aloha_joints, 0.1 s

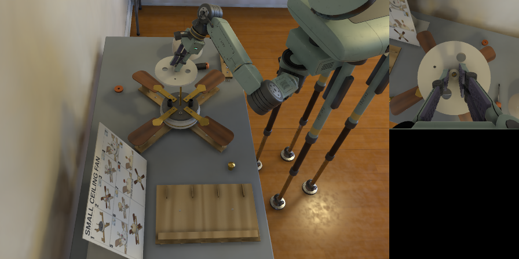R joints -39 114 60 111 84 99 -73, 678 -166 1072, 48 -5 -88, -8 -100 1, 20. Torso joints 587. Base. Camera 1072 823 2042, -27 -54 -79, -92 39 5
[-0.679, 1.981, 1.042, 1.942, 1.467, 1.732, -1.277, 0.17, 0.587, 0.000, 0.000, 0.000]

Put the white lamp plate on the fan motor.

[-0.742, 1.965, 1.038, 1.999, 1.467, 1.756, -1.346, 0.08, 0.586, 0.000, 0.000, 0.000]
